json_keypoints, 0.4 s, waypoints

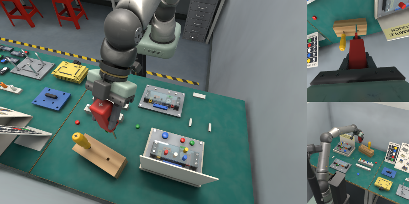R 27 -708 1089, -13 -56 -81, 97 -23 0, 42. Base. Camera 184 -849 1440, -11 55 -83, 97 26 4
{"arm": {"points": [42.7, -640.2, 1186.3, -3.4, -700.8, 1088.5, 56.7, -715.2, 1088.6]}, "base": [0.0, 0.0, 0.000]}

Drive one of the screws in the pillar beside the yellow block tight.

{"arm": {"points": [67.2, -480.5, 1168.4, 25.8, -541.5, 1070.3, 76.1, -553.6, 1070.2]}, "base": [-0.1, 0.0, 0.000]}
